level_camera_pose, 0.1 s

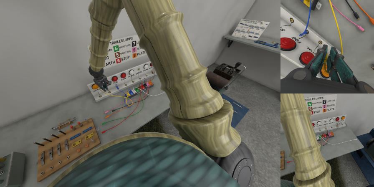R -308 570 558, -13 96 26, -57 14 -81, 11. Base. Head -26 49. Camera 746, 0 75 66, 100 0 0
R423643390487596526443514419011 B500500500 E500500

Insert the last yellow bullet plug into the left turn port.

R414649390480595524437506423000 E501500
